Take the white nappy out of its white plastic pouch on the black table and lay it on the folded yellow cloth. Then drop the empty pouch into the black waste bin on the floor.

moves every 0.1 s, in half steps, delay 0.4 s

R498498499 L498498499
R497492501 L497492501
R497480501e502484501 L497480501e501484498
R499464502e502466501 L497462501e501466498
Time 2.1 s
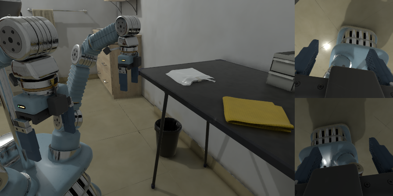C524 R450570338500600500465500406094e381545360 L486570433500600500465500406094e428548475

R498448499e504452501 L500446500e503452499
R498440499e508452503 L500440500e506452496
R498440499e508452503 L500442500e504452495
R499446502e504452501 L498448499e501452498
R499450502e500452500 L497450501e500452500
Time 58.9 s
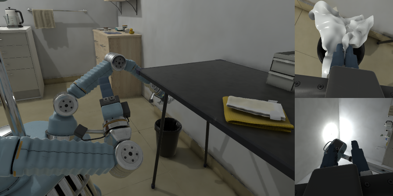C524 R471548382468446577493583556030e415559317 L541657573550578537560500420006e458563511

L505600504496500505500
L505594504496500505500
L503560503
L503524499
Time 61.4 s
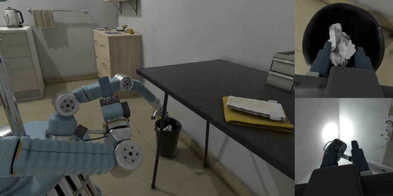C524 R471548382468445577493583556030e415559317 L544694574545583533560500420054e468595517

L495486496
L488472491
L483460487
L473442480
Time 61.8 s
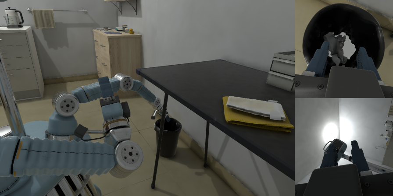C524 R471548381468445577493583556030e415559317 L545694574545583533560500420056e468595517

L467426475
L459410472
L454400468
L451394465
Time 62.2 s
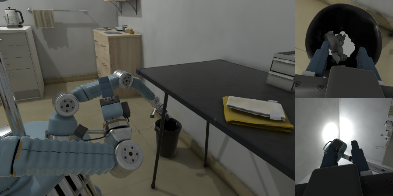C524 R471548382468445577493583556030e415560317 L542687572545583533560500420056e467586516

L453396466
L469430476
hold
L496494499
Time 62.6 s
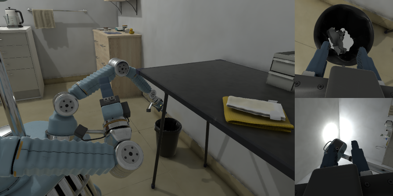C524 R471548381467445577493583556030e415560317 L535672567545583534560500420056e462571513

hold
hold
hold
hold
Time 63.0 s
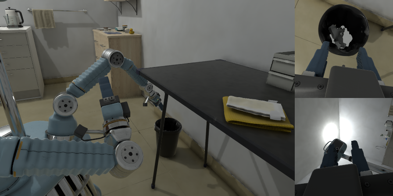C524 R471548381468445577493583556030e415560317 L530661563545583533560500420056e456557508

hold
hold
hold
hold
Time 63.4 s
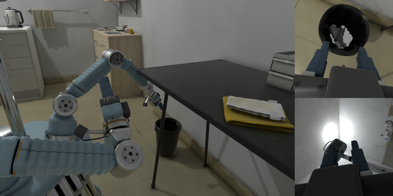C524 R471548382468445577493583556030e415560317 L529661563545583533560500420056e456558508

hold
hold
hold
hold
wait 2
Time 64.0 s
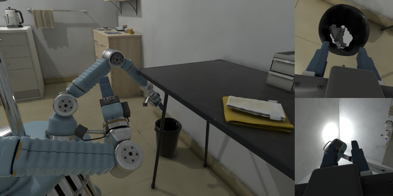C524 R471548381468445577493583556030e415560317 L529661563545583533560500420056e456558508

hold
hold
hold
hold
hold
